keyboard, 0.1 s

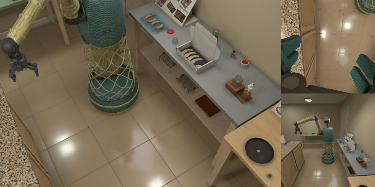R -678 1169 1008, 0 100 0, 95 0 31, 112. Base. Camera 1569, -2 80 60, 100 2 0

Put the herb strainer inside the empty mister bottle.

B 30 0 0.0
